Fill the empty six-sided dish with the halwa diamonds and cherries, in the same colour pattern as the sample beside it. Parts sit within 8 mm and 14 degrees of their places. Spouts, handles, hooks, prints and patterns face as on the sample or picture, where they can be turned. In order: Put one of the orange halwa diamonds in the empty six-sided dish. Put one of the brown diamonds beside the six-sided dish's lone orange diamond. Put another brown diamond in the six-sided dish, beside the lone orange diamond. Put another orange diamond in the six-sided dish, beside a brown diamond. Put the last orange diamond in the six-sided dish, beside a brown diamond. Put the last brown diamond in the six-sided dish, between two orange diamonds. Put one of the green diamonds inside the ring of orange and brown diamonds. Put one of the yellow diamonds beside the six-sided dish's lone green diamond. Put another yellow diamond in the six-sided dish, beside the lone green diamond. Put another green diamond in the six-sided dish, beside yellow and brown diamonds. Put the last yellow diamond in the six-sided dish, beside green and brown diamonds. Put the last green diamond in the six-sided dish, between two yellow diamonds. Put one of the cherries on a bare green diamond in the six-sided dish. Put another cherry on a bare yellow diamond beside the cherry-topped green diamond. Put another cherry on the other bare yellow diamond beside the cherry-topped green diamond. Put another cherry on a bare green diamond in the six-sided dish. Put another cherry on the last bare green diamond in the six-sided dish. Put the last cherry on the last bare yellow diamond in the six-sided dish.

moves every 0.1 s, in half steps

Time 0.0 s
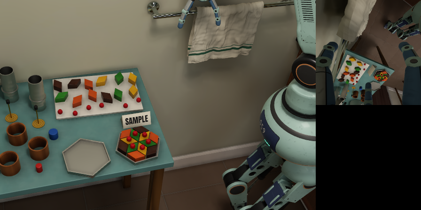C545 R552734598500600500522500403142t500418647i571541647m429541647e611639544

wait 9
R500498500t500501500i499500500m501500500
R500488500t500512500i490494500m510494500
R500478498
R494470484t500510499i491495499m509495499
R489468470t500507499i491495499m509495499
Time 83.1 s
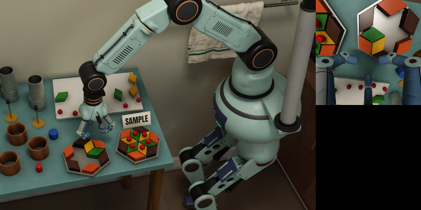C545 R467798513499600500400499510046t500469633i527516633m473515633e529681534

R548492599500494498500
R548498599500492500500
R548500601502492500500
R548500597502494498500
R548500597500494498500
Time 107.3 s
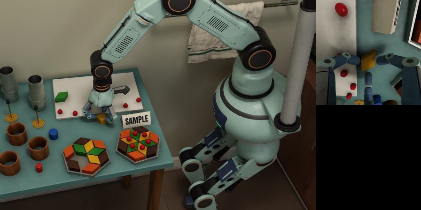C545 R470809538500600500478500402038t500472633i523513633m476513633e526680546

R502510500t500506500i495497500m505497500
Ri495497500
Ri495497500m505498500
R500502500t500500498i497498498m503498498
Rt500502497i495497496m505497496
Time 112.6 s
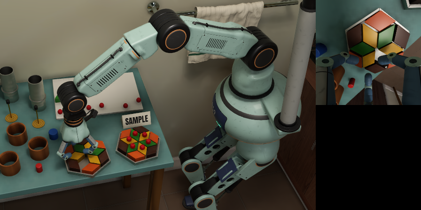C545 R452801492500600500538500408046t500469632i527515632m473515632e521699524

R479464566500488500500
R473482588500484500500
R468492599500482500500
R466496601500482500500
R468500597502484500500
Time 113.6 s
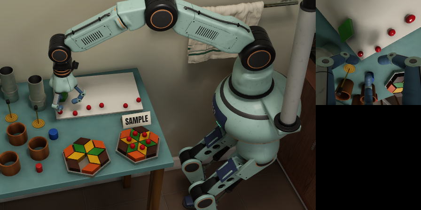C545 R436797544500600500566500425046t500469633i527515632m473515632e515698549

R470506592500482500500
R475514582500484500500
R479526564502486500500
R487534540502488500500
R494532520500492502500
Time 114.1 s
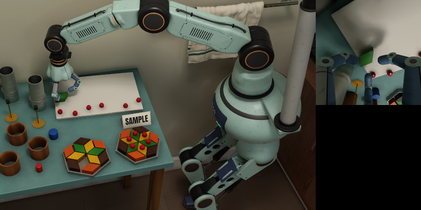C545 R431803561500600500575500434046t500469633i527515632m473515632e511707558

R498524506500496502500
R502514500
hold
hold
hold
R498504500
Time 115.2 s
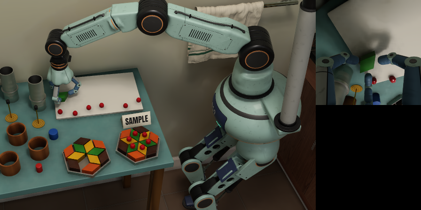C545 R430807561500600500576500435046t500469633i527515632m473515632e510709559

hold
Rt500503500i496498500m504498500
hold
Rt500504500i496498500m504498500
Rt500505500i496498500m504498500
Rt500505500i496498500m504498500
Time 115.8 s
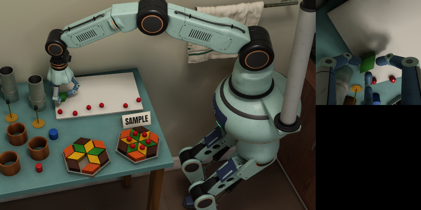C545 R430807561500600500576500435034t500475633i522513632m479513632e510709559

Rt500504500i496498500m504498500
Rt500498500i501500500m501499500
Rt500500499i498498498m502498498
Rt500502498i495497497m504497497
Rt500502499i497498499m502498499
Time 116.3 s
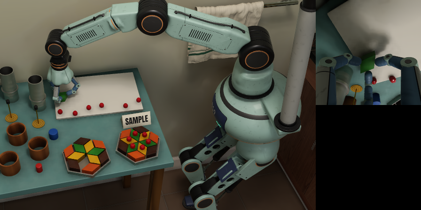C545 R430807561500600500576500435032t500475632i520512632m480512632e510709559

Ri497498499m503498499
Rt500503499
R500502500
Ri498497499
hold
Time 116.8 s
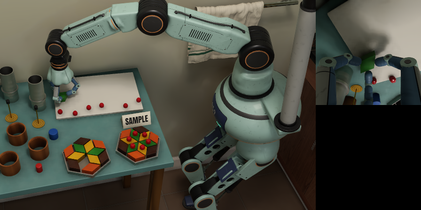C545 R430807561500600500576500435032t500475632i520512632m480512632e510709559

R500496500i497496498m504497498
R500486500
R500470498t500504498
R502452496m503497498
R508448478
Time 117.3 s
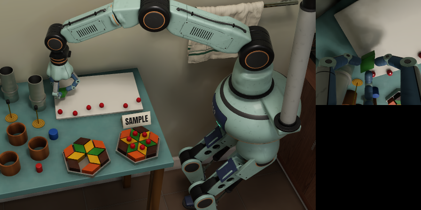C545 R431799560499600500576500435031t500474633i520512632m481512632e511706558

R521454448
R529470422
R536484409
R536496407500494498500
R538498403500486498500
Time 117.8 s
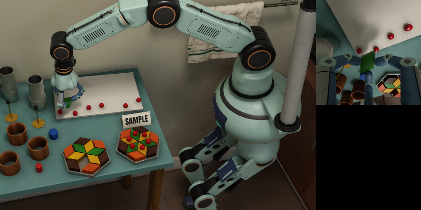C545 R439794538500600500578500437031t500474633i520512632m481512632e516695548

R538500405500478500500
R540500403500474500500
R538500405498474500500
R538500405498472498500
R538500405500472500500
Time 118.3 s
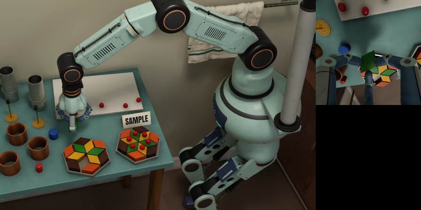C545 R450794512500600500591500458031t500474633i520512632m481512632e521690536

R536500407500472500500m502496498
R536500407498472500500
R536504409498472500500
R531512421500474500500
R523522438500478498500
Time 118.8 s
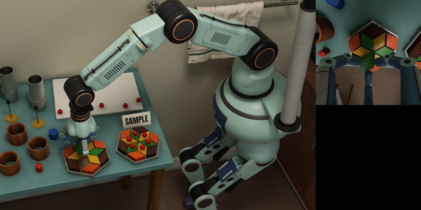C545 R459796488500600500598500482031t500474633i520512632m481511632e526691524

R515528460500484498500
R508526480498492500500
R504518494
hold
R500502500500498500500
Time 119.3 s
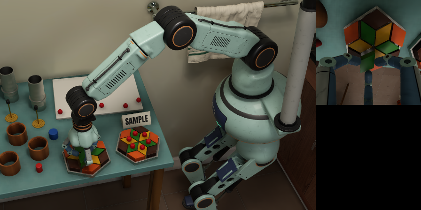C545 R460801484500600500599500488031t500474633i520512632m481511632e525694521

hold
hold
R498502502
R498508502
R498512500
R500516500
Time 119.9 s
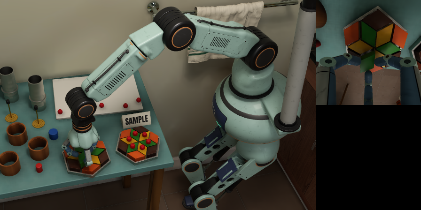C545 R460802485500600500599500489031t500474633i520512632m481511632e525695521

R500518500500498500500i498497499
R500520502
R500518500
R500514500
R500508500
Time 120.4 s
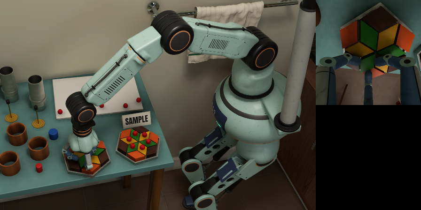C545 R460807485500600500599500490031t500474633i520512633m481511632e524698520

hold
hold
hold
Rt500502498i499498499m501498499
Rt500499500i499500500m501500500
Rt500498500i502501500m498501500
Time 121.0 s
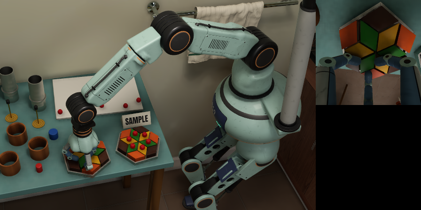C545 R460807485500600500599500490032t500474633i520511633m481511632e523698520

Rt500496500i504502500m496502500
Ri505503500m494503500
Rt500498500
R500498500t500501500i498499500m502499500
R500488500t500502500
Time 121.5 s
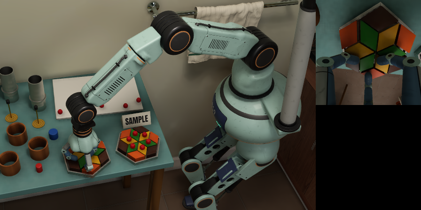C545 R460807485500600500599500490041t500470633i524514633m476514632e523698520

R500476502
R502462516500502500500t500502500i499499500m501500500
R503454534500506500500t500504498i497498498m503498498
R509464562500510500500t500504500i499499500m501500500
R511478586502514500500t500501499i498499499m502499499
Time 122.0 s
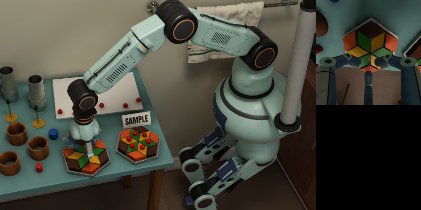C545 R461798492500600500599500485031t500475632i520511632m480511631e526689525

R512490600502516500500t500501501i501500501m499500501
R512496602500514500500t500501500i498499500m502499500
R512500600500514500500t500500501i501500501m499500501
R512500600500516498500t500501501
R512500602502516498500
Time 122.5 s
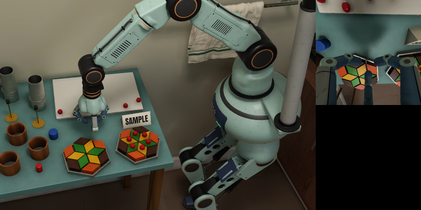C545 R465797520500600499596500471030t500476633i520511632m480511632e528679539

R512500600502514500500t500501500
R512502600502514500500i500501500
R512502600500514500500
R512510592500514500500
R509520578502516500500
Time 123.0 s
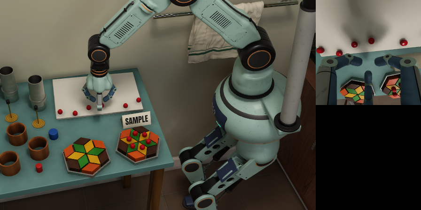C545 R468798546500600499591500459030t500477633i520512633m480511632e530675551

R507532554502514500500
R503540530502510500500
R502536510
R500526502500502500500
R500514500
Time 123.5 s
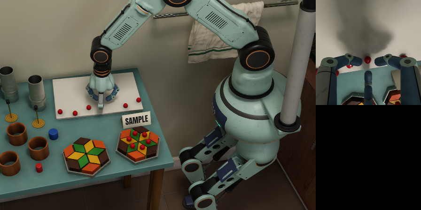C545 R469807554500600500587500451030t500477633i520512633m480511632e526679554

hold
hold
hold
R498508500t500505500i496497500m504498500
R498518502
R498518502t500505500i496497500m504498500
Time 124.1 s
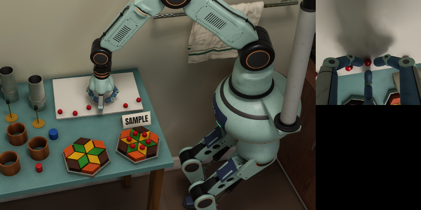C545 R469809554500600500587500451024t500481633i518510633m482510633e525680554

R498512500t500504500i495497500m504498500
R500506500t500503500i495498500m504498500
Rt500504500i495498500m504498500
Rt500504500i495497500m504497500
Rt500500499i499499499m501499499
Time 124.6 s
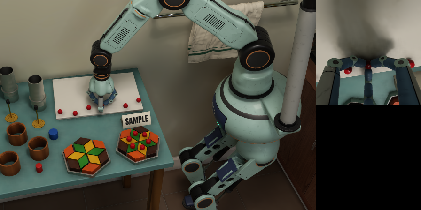C545 R469811554500600500587500451013t500486633i512507634m487508633e524681554

Rt500501498i497498497m504498497
Ri496498496
Rt500503498
R500490500i496498498m504498498
R500478500
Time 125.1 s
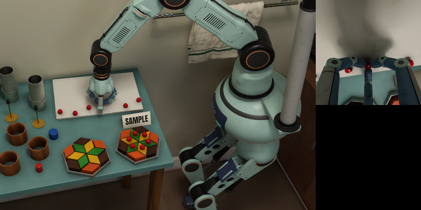C545 R469809554500600500587500451013t500485632i512507633m487507632e524681554

R500462500
R500450494500502498500
R501450466
R499458434500502500500
R499474412500502500500
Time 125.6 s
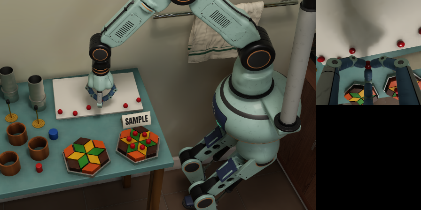C545 R469798545500600500587500450013t500485632i512507633m487507633e530675551

R500488402500504500500
R502498400
R502500398
R500500398498502500500
R500502402498504500500
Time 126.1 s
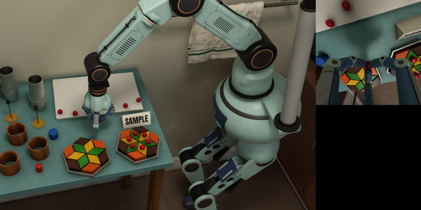C545 R469797517500600501585500448013t500485632i512507633m487507633e530677539

R502504404
R501506414500502500500
R501514426500504500500
R499522440
R501530462498502500500
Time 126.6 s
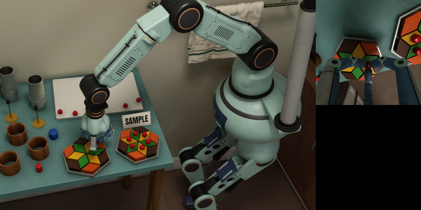C545 R469801497500600501584501446013t500485632i512507633m487507633e529683528

R500532480498502500500
R500528492
R500522498
hold
hold
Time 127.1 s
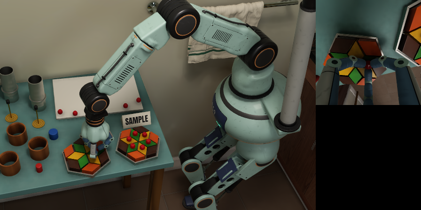C545 R469806496500600500583500445013t500485632i512507633m487507633e527687526

R500500502
hold
Rt500502499i497498498m503498498
Rt500501500i499499500m501499500
Rt500499500i501501500m499501500
Rt500497500i503502500m497502500
